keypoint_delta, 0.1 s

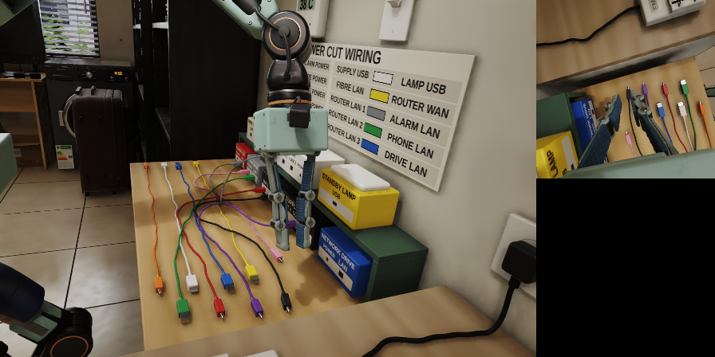R 58 267 468, 10 95 -30, -94 -1 -34, 20. Camera 1129, 3 36 93, 100 -8 0

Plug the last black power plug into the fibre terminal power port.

R504539500495500491492500501
